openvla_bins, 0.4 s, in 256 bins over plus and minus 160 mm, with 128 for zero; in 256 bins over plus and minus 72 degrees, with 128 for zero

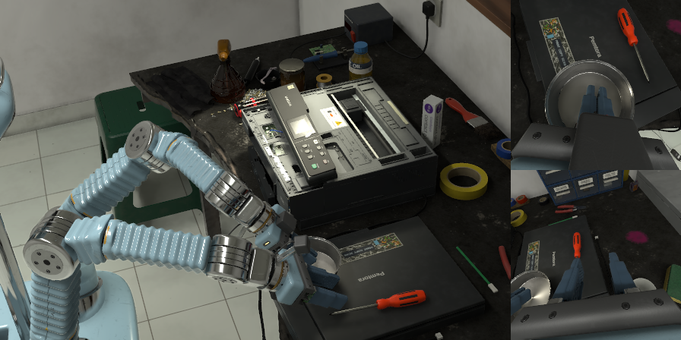R 143 220 1495, 84 31 44, 20 59 -78, 42. L 110 181 1710, 74 60 31, -18 62 -76, 6. Camera 1298, -7 -79 -62

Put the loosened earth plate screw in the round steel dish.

128 128 128 128 128 128 114 128 134 132 128 128 128 15
